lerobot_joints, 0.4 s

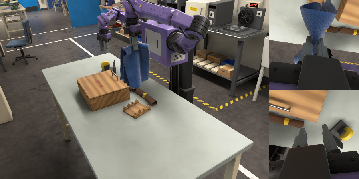R joints 140 68 58 130 -38 -107 62, 394 -242 1156, 10 -1 -99, 48 -87 6, 37. L joints 148 57 69 115 -3 -130 107, 369 216 1288, 0 1 -100, 4 -100 -1, 13. Torso joints 838. Base. Camera 840 1217 1644, -36 -80 -48, -89 45 -8
{"right_j1.pos": 140.4, "right_j2.pos": 67.7, "right_j3.pos": 57.8, "right_j4.pos": 129.6, "right_j5.pos": -38.0, "right_j6.pos": -107.2, "right_j7.pos": 62.1, "right_grip.pos": 40, "left_j1.pos": 147.6, "left_j2.pos": 56.6, "left_j3.pos": 69.2, "left_j4.pos": 115.1, "left_j5.pos": -3.3, "left_j6.pos": -130.3, "left_j7.pos": 107.1, "left_grip.pos": 14, "t1.pos": 838.2, "forward.pos": 0.0, "left.pos": 0.0, "turn_left.pos": 0.0}

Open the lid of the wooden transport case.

{"right_j1.pos": 133.0, "right_j2.pos": 62.4, "right_j3.pos": 63.2, "right_j4.pos": 133.2, "right_j5.pos": -46.3, "right_j6.pos": -99.0, "right_j7.pos": 50.9, "right_grip.pos": 36, "left_j1.pos": 147.6, "left_j2.pos": 56.7, "left_j3.pos": 69.1, "left_j4.pos": 115.2, "left_j5.pos": -3.4, "left_j6.pos": -130.1, "left_j7.pos": 107.3, "left_grip.pos": 8, "t1.pos": 838.9, "forward.pos": 0.0, "left.pos": 0.0, "turn_left.pos": 0.0}
